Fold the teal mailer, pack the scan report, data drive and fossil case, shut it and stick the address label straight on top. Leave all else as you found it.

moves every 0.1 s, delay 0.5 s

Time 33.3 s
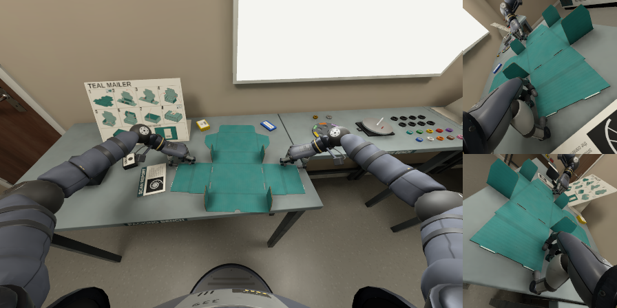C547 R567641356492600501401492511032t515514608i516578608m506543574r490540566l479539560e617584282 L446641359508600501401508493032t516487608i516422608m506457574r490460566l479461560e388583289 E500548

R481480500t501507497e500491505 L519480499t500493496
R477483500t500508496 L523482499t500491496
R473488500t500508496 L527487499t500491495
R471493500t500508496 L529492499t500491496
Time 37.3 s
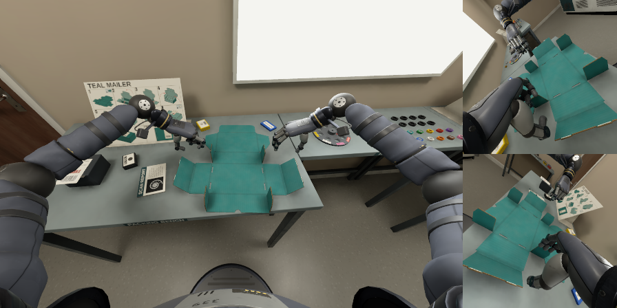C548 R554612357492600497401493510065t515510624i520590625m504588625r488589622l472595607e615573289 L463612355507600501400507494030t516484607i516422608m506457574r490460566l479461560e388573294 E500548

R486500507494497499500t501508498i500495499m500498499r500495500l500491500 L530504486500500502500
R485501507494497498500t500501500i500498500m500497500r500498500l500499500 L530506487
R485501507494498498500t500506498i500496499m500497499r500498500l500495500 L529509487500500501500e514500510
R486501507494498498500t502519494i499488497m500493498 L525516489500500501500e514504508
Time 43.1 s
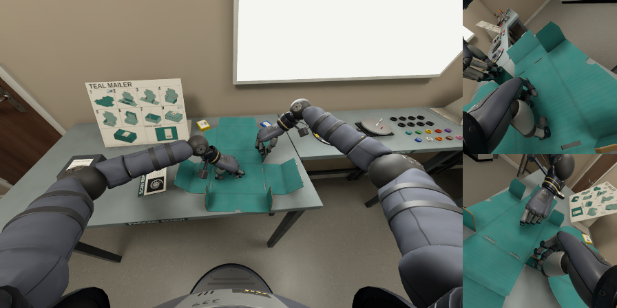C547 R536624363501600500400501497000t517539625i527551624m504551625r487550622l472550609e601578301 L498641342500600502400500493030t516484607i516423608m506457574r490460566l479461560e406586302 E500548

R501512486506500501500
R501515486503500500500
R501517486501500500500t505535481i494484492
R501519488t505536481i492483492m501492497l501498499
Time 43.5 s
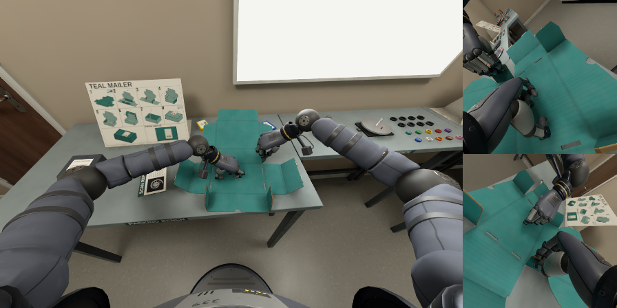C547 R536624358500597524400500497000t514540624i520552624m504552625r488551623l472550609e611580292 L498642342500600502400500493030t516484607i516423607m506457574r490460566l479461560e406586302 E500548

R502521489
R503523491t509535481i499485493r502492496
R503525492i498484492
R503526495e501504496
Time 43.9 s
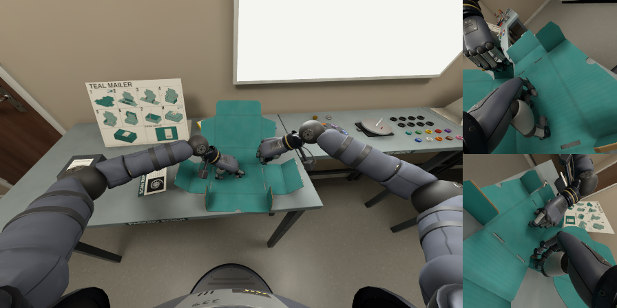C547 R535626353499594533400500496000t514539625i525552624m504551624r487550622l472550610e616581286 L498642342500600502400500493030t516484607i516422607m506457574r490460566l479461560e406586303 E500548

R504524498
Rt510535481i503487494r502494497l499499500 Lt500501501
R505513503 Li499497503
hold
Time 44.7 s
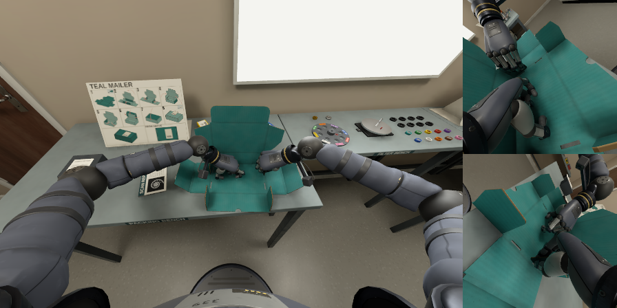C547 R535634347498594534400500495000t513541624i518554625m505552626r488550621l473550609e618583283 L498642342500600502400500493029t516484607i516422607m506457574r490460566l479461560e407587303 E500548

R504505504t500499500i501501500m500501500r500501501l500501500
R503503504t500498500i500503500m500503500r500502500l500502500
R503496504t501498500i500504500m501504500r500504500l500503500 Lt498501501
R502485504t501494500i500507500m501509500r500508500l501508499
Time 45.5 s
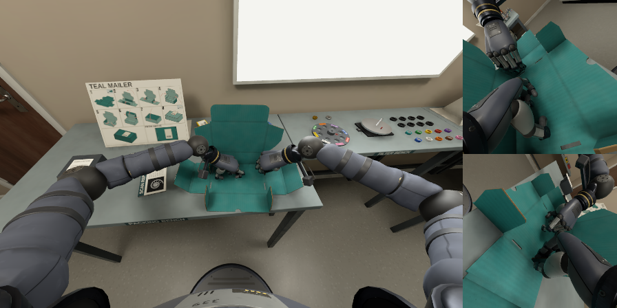C547 R536634346499595532400500496004t513538624i518556625m505556625r488554621l472552610e618582282 L498642342500600502400500493030t516484607i516423608m506457574r490460566l479461560e406586302 E500548

R501483465503500500500 Lt497501501
R501496455505500500500l500501500 Lt497501501
R501505454504500501500e519491470
R501509459503500501500
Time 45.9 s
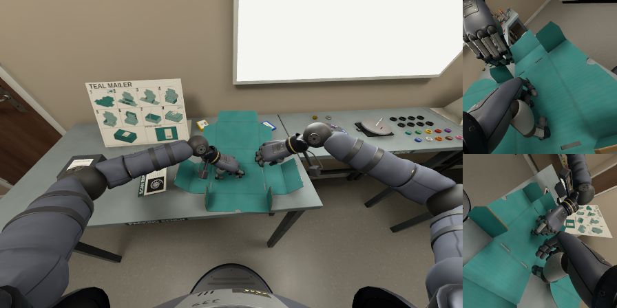C547 R535617345499595532400500496023t514528624i519565626m505566625r488566621l472566610e620577283 L498642342500600502400500493030t516484607i516423608m506457574r490460566l479461560e406586302 E500548

R500514470502500500500 Li498495503
R500522486501500500500
R501527498
R502527503
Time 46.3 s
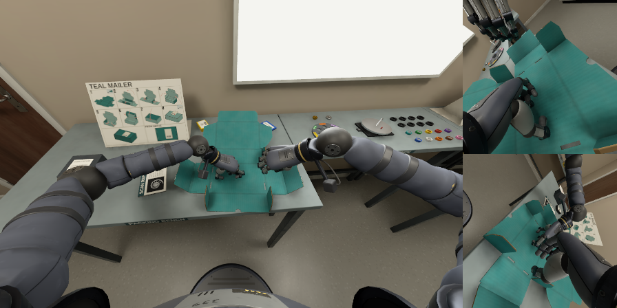C547 R535613326499592538400500497024t515527624i521566626m504566626r488566621l472568610e628572272 L498642342500600502400500493030t516484607i516422607m506457574r490460566l479461560e406586303 E500548

R501522504
R501512504 Li498494502
hold
hold
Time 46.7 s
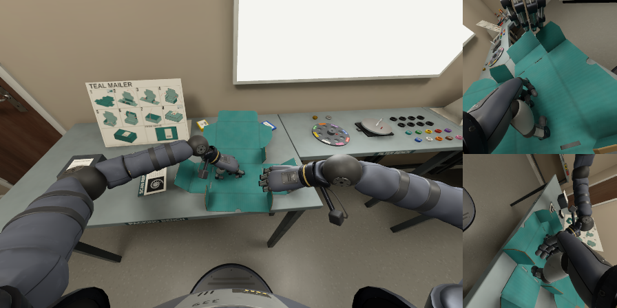C547 R535620317499591541400500497024t515527624i521566626m504566626r488566621l472568610e631573266 L498641342500600502400500493030t516484607i516422607m506457574r490460566l479461560e406586303 E500548

R500502504
Rt500504500i500495500m500495500r500497500l500495500
Rt500505500i500494500r500496500l500494500
Rt500505500i500494500m500494500r500496500l500494500
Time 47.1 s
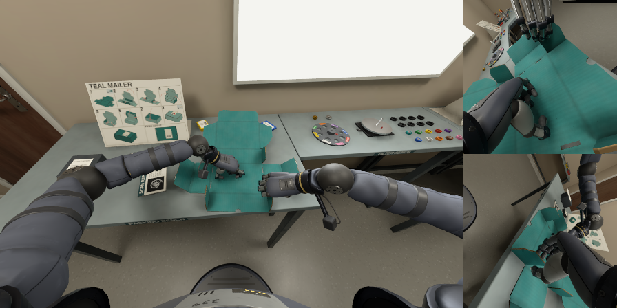C547 R535625317499591541400500497024t515527624i521566626m504566626r488566621l472568610e630575265 L498641342500600502400500493030t516484607i516422607m506457574r490460566l479461560e406586302 E500548

Rt500504500i500494500m500494500r500496500l500494500
Rt500504500i500494500m500494500r500496500l500494500
Rt500504500i500494500m500494500r500496500l500494500
Rt500504500i500493499m500494499r500496500l501494500 Li499494503
Rt500504500r500496500
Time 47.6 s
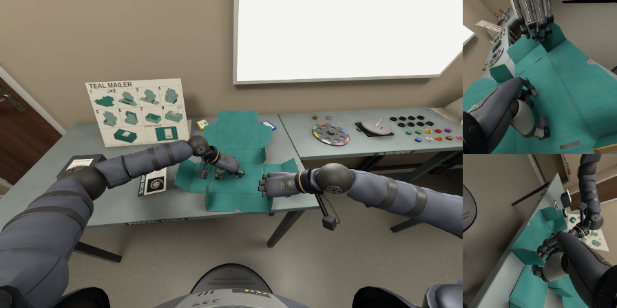C547 R535625317499591541400500497014t515532624i521561626m504561626r488562621l472563610e630575266 L498641342500600502400500493030t516484607i516422607m506457574r490460566l479461560e406586302 E500548

R501502504499500500500i500498500r500496500
R501502506496500500500t501512496i499494498m500498499r500491500l500495499
R501501508492500500500t503525489i499487494m500495497
R501501512488500500500t504533482i498481490m500491495l500497500
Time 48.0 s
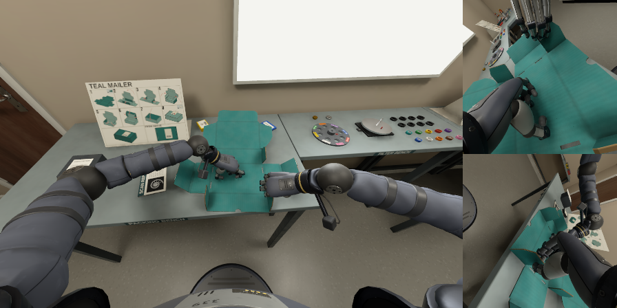C547 R535625317499591541400500497002t515536624i521553626m504553626r488558621l472555610e630575266 L498641342500600502400500493030t516484607i516422607m506457574r490460566l479461560e406586303 E500548

R501501514485500499500t504531484
R501501516482500499500i497479490m501489495 Lt498502502
R502502517481500499500
R502503517481500499500m501490495
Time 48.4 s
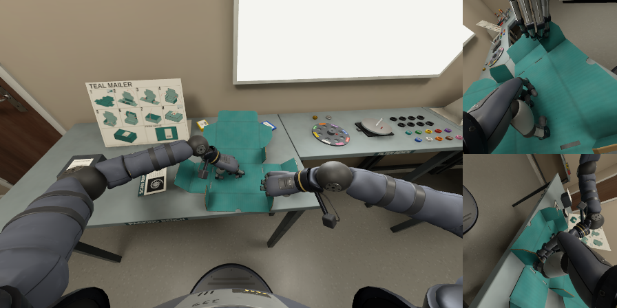C547 R535625317499593536400500497000t515539624i521552626m504552625r488549622l473550609e629575268 L498641342500600502400500493030t516484607i516422607m506457574r490460566l479461560e406586303 E500548

R502504518482501499500
R502505519483501499500
R502507521485500500500e485501520
R502509521489500500500e486502517
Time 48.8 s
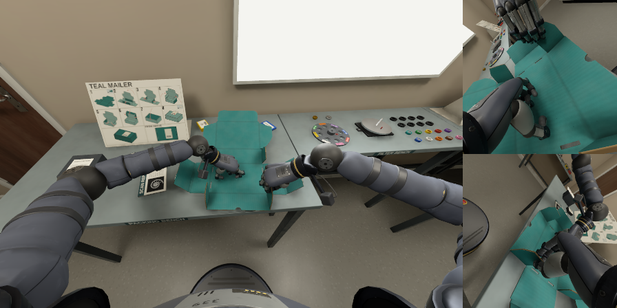C547 R535625321500599512400500496000t516540623i522552626m505552625r488548622l473549609e625577276 L498641342500600502400500493030t515484607i516422607m506457574r490460566l479461560e406586303 E500548

R502511521492501499500
R503513520494501499500
R503515519496500499500
R503517518
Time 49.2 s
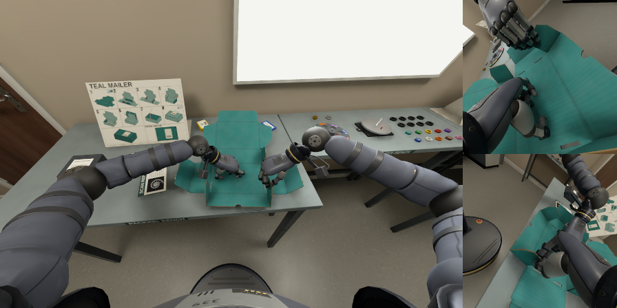C547 R535625326500599487400499496000t516540623i521552626m504552625r488548622l473549609e618578285 L498641342500600502400500493030t515484607i516422607m506457574r490460566l479461560e406586303 E500548

R503518516t502529485m501488494
R503520514
R503521513
R503522512
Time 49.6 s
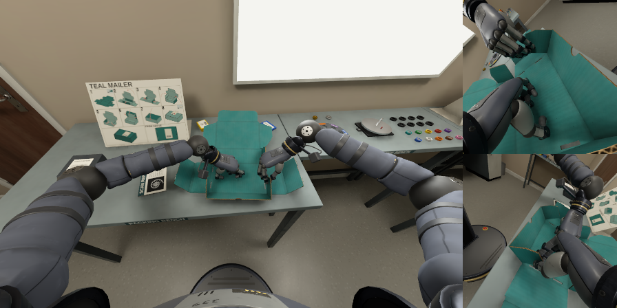C547 R535627332500598478400499497000t516540623i521552626m504552625r488548622l473549609e613580291 L498641342500600502400500493030t515484607i516422607m506457574r490460566l479461560e406586303 E500548

R503521510t502529485m503488492
R502516507 Lt498503502
hold
hold
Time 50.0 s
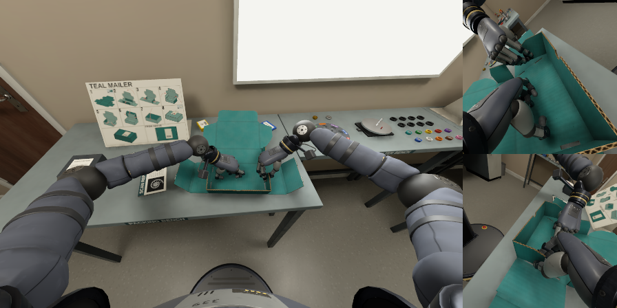C547 R535631336500597477400499497000t516540623i521552626m502552626r488547621l473549609e610582293 L498641342500600502400500493030t515484607i516422607m506457574r490460566l479461560e406586303 E500548

L500512500
L500501500
L500486501
Rt500528486m499488493 L499470501t500501501i500498501
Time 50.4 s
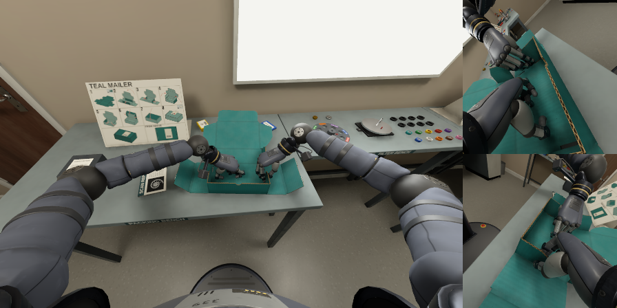C547 R535635338500597477400499497000t516540623i521552626m505552626r488547621l473549609e608583293 L498641342500600502400500493030t515484607i516422607m506457574r490460566l479461560e406586303 E500548

L498457501t501494499i501508497m500500499r500500499l500500499
R502508501 L496454501501500498500t502488497i502515495m500500497r500500497l500500497
Rm504487492 L488462502504499493500t502499498i501502498m500500501r499500500l501500500
L478475503508498489500m500500501r500500501l500500501e467495479
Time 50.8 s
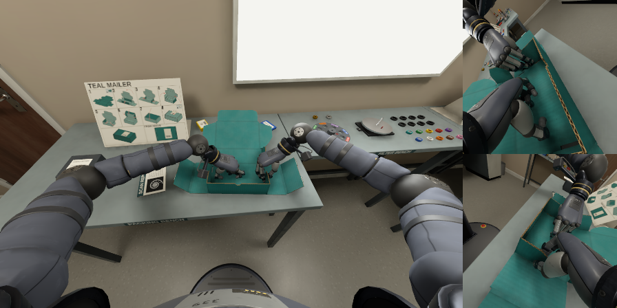C547 R535635337500597477400499497000t517541623i522552626m506552625r488547621l473549609e608583292 L497639340500600500400500493035t514486609i515417610m506457574r490460566l479461560e405585301 E500548

L472488503509498486500l500500502e463503470
L471496503509499485500i499498501e465507466
R502508501 L472500503510499485500
L473501503510498486500
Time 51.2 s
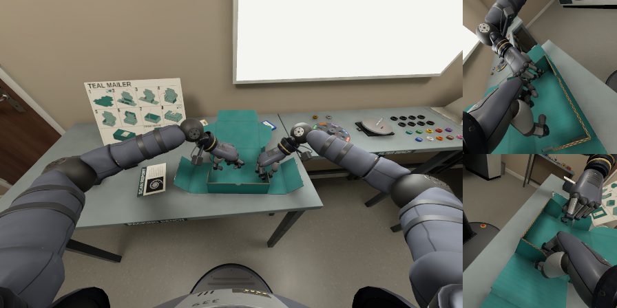C547 R534635337500597477400499496000t516541623i521552626m501552625r488547621l473549609e608583292 L495620341505600503400505493022t515479607i517428606m506457573r490460564l479461558e400579301 E500548

Rt499528486 L474501503509498486500
L475501503508498487500
L480502503507499490500
L487502502505499493500
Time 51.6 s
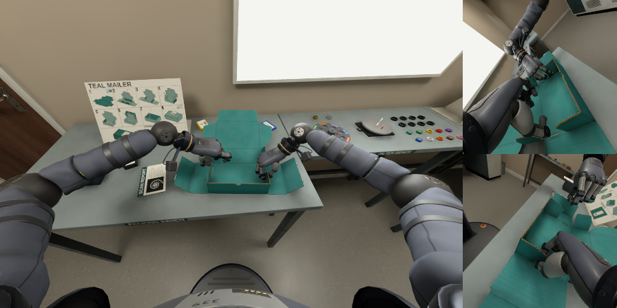C547 R535635337500597477400499497000t516540623i521552626m504552625r488547621l473549609e608583292 L484616342526595518404527493030t516484607i516422608m506457574r490460566l478461560e385581287 E500548

L494501502
L498501502501500499500
hold
hold
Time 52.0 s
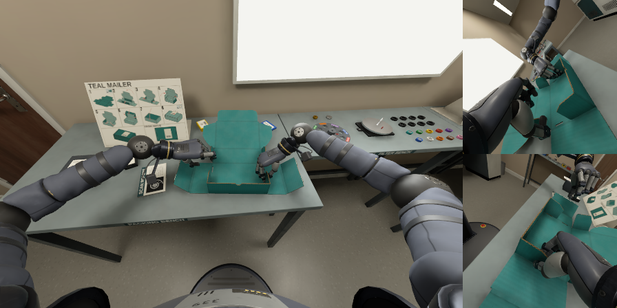C547 R535635338500597477400499497000t516540623i521552626m504552625r488547621l473549609e608583292 L474616343542585531411546495030t516484607i516422608m506457574r490460566l478461560e377585274 E500548

hold
hold
Rt498527486 L501502502
hold
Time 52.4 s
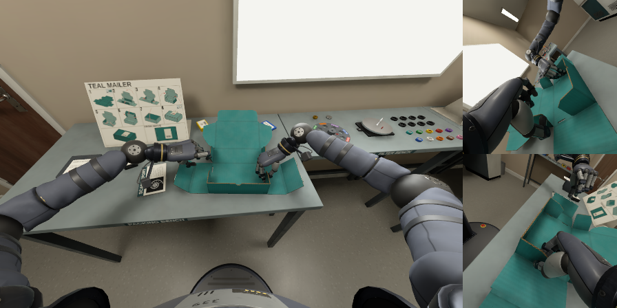C547 R535635338500597477400499497000t516540623i521552626m504552625r488547621l473549609e608583292 L472616343545583533413549496030t516484607i516422608m506457574r490460566l478461560e376586271 E500548

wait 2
Lt504498501i500497501m500500501
Lt527485504i500482506m500501515r500501505l501500501
Lt546465497i504458503m498471545r498491535l500500516
Lt547446483i506449494m497419544r494449554l492478540
Lt525437469i508458485m499399513r493405531l482436536
Lt496445469i508477486m501425486r495412500l478420507
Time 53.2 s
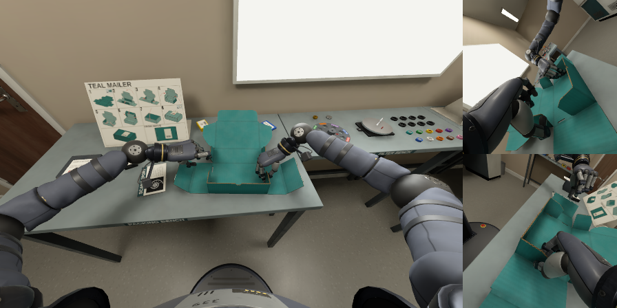C547 R535635338500597477400499497000t516540623i521552626m504552625r488547621l473549609e608583292 L472616344545583533413549496030t517484607i516421608m506457574r490460566l478461560e376586271 E500548

Lt485466480i505491492m501468482l488441485
Li503496496m500489491l497476484
Rt497527487i498479490m502486492 Lt492495498m500493494r499491491l502493493
L500507502t496498500m500495495r499493493
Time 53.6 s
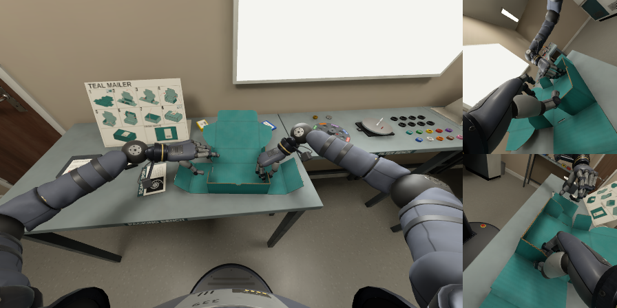C547 R535635337500597477400499497000t516540623i521552626m504552625r488547621l473549609e608583292 L472616344545583533413549496041t573431594i521367606m503384625r485411622l472438601e376586271 E500548

L500519502
Rm504485490 L501530502
L501537502t499500500m500501500e507514498
L501535502m500501500
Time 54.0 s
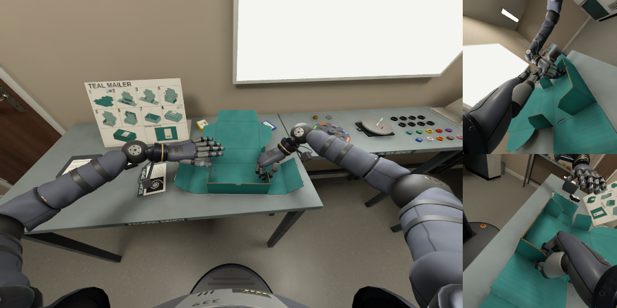C547 R535635337500597477400499497000t516540623i521552626m503552625r488547621l473549609e608583292 L472616344545583533413549496030t558397574i527356597m504349604r483360603l459379587e376586271 E500548

Rm502486492 L500527502500499500500m500497495
L500519502
L500516502
Rt497528487m500487493 L501512501
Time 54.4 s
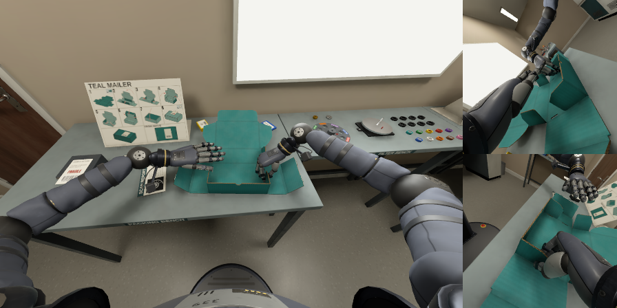C547 R535635337500597477400499497000t515540623i520551626m503551625r488547621l473549609e608583292 L472627344545583533413549496028t556396575i527356597m504350606r482356598l460378585e379591270 E500548

L501509501
Rm499489494 Lm500501500
Rt498529486m496492496 Lt503502503m500497496
hold
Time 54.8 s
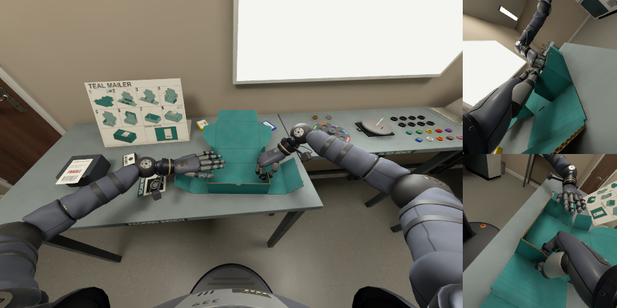C547 R535635338500597477400499497000t515540623i520552626m505551625r488547621l473549609e608583292 L472636344545583534413549495027t555395573i527356597m504350606r482356598l460378585e381596269 E500548

R503507502t498515494i500490496m499496498 Lt502503504
R503505503t501500500i500499500m503499500 Lt503503504
R503504504t500498500i500501500m503501500r500502500l500502500 Lt504504505
R503502504t500497500i499502499m502502499r500503500l500503500
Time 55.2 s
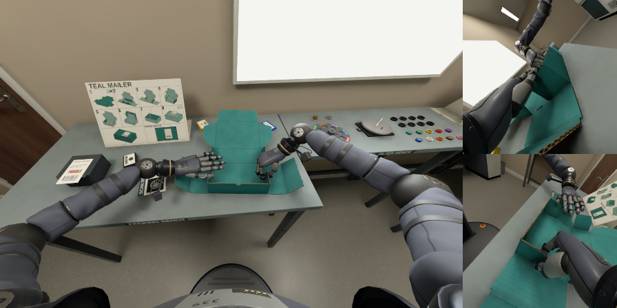C547 R535635338500597478400499497000t515539624i520551625m507551625r488547621l473549609e608583292 L472637344546583533413550495025t553394572i527356597m504352608r482356598l460378585e381597269 E500548

R502494503t499496500i499503499m502503499r500505500l500504500
R501482502t500492500i500510499m502508499r500508500l500512500 Lt504504504
R501468501t500492500i500513500m500510500r500512500l500517500 Lt504505505
R501458501i500511500m498508500l500513500
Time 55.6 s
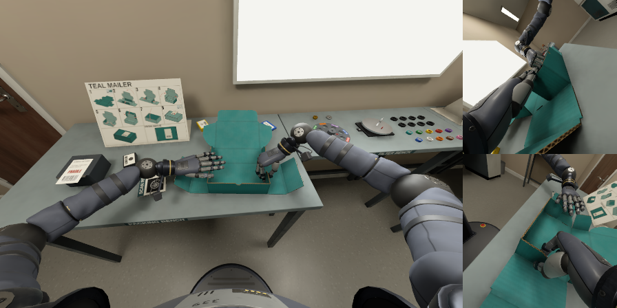C547 R535635338500597478400500497000t515538624i521553626m508553626r488548621l473549609e608583292 L472637344546582532414550495026t555394572i527356597m504350606r482356598l460378585e381597269 E500548

R500458507502499500500i500506500m496504500r500510500l500507500e503479506 Lt504505506
R500466517508499500500i500502501e500482507 Lt503505506
R501480527513500500500m497500500e499491504 Lt503505506
R501494533516500501500e497496504 Lt504505506
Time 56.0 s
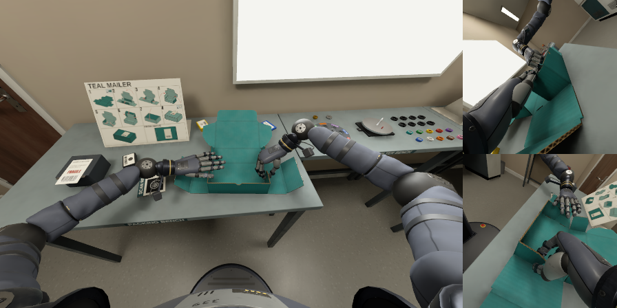C547 R535627338501598478400500497016t515531624i521560625m509562625r488557621l473561610e609580292 L472636344546583532414550495027t555395572i527356597m504350606r482356598l460378585e381597269 E500548

R501502534516500501500 Lt504505506
R501506532516500501500 Lt504505506
R501512526513500501500 Lt504505506
R500519516508500500500
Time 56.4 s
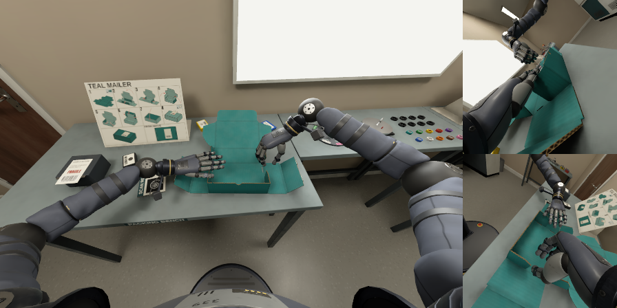C547 R536612345501599489400500496023t515528624i521566626m505566625r488566621l473568609e609573295 L472636344546583532414550495027t554395574i527356597m504350606r482356598l460378585e381596269 E500548

R500524508504500500500 Lt504505505
R500525504
R500519502 Lt505506506
R500510501 Lt506506506
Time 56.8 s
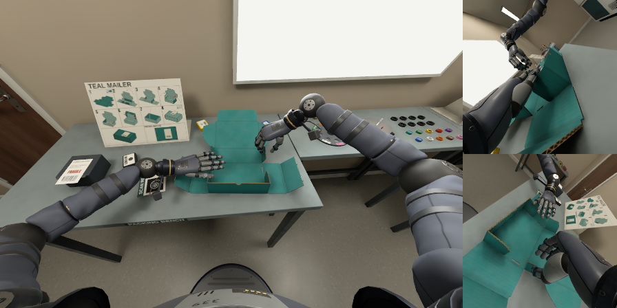C547 R536615359499599512400500496023t515528624i521566626m504566625r488566621l473568609e608574296 L472636344546583532414550495028t555396574i527356597m504350606r482356598l460378585e381596269 E500548

hold
hold
Lt505505505
hold
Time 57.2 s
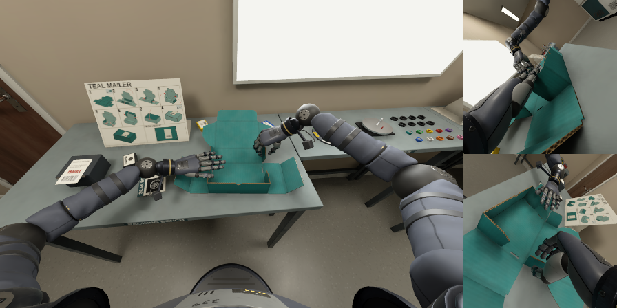C547 R536624361499599515400500496023t515528624i521566626m504566625r488567621l473568609e607579295 L472636344546583532414550495028t555396574i527356597m504350606r482356598l460378585e381596269 E500548

hold
R499500500 Lt505505504
Lt505506505
R499500500 L499508501t505507507
Lt505507507
Lt506507506
Lt506506505
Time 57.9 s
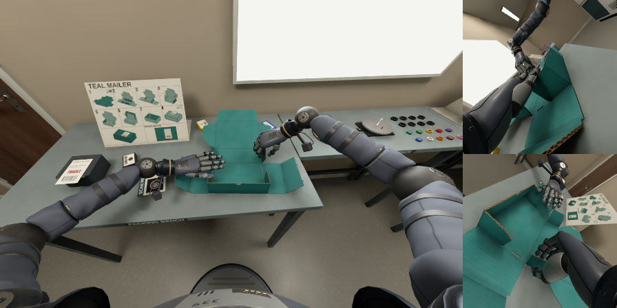C547 R536624361499599515400500496023t515528624i521566626m504566625r488567621l473568609e607579295 L472636344546583532414550495028t556396573i527356597m504350606r482356598l460378585e381596269 E500548

R500501502 Lt507506505
R499501503i500496499m500499500r500499500l500498500
Rt500504500i500493499m500495500r500496500l500495500 Lt506505505
R499500502i500494500l500495500 Lt506506504
